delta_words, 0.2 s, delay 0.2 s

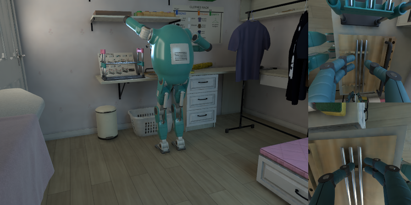R 289 251 2576, -4 99 14, 34 14 -93, 21, tips 0 -20 145, 12 18 146, -12 19 146. L -19 103 2461, -3 99 11, -33 -11 94, 22, tips 0 20 145, 12 -19 147, -12 -19 147. Base. Camera 1067, -1 24 97, 100 2 0

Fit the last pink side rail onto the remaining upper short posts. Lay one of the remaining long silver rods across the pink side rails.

R right 0 open 1t500500500i500500500m500501500 L right 1 down 99 tipaway 1 tipleft 1 open 1t500501500i500500500m500500500 B500500500
